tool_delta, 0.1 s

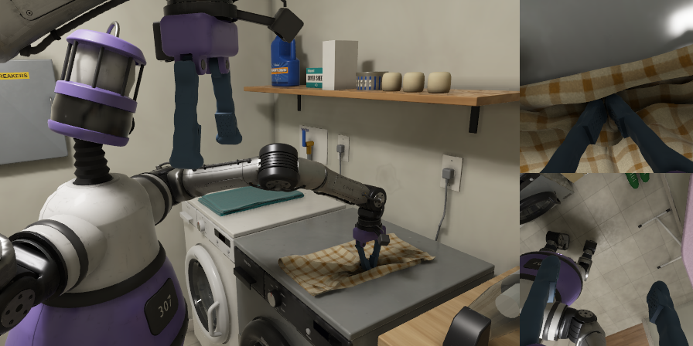R -54 73 391, 0 100 0, -26 0 -97, 100. L 300 566 1000, 2 100 -5, -89 0 -45, 2. Camera 582, -1 26 96, 100 3 0

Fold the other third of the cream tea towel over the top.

R501499500 L499501504500500500498
